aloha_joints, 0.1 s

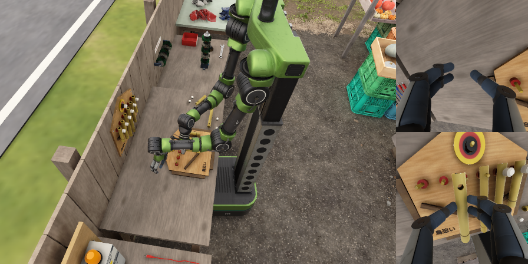R joints -48 5 89 15 -69 146, 365 114 896, -3 -18 -98, -19 -96 19, 16, tips 0 -17 144, 12 16 146, -12 16 146. L joints 6 9 87 17 -109 53, 519 267 909, 18 26 -95, -54 -78 -31, 30, tips 0 24 145, 12 -23 147, -12 -23 147. Torso joints 773. Base. Camera 346 1009 2225, -4 -61 -79, -100 1 4
[0.100, 0.148, 1.517, 0.305, -1.898, 0.932, 0.24, 0.000, 0.024, 0.145, 0.012, -0.023, 0.147, -0.012, -0.023, 0.147, -0.837, 0.085, 1.550, 0.270, -1.197, 2.556, 0.13, 0.000, -0.017, 0.144, 0.012, 0.016, 0.146, -0.012, 0.016, 0.146, 0.773, 0.000, 0.000, 0.000]

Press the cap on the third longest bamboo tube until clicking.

[0.158, 0.194, 1.462, 0.265, -1.891, 0.864, 0.24, 0.000, 0.025, 0.145, 0.012, -0.023, 0.147, -0.012, -0.023, 0.147, -0.861, 0.157, 1.418, 0.288, -1.136, 2.521, 0.01, 0.000, -0.006, 0.139, 0.012, 0.006, 0.142, -0.012, 0.006, 0.142, 0.773, 0.000, 0.000, 0.000]
